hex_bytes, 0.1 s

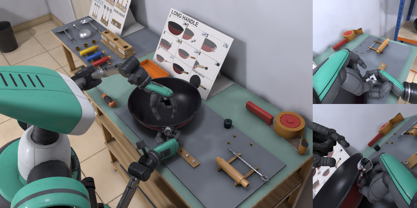R -22 879 795, 2 13 99, 100 -5 -1, 0, tips 18 35 106, 19 55 108, 7 44 67, -10 41 60, -21 41 54. L -28 781 771, 7 89 -44, -100 6 -3, 22, tips 15 -21 124, 15 -73 126, 7 -43 74, -10 -40 66, -21 -39 60. Base. Camera 952, -5 68 73, 100 8 0

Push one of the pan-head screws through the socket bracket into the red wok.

8037FC80380F80B809FFF80080080080080080080080080080080080080080080080C7FE7E9800800800C5E800800800800800800800800800800800800800800800800800800
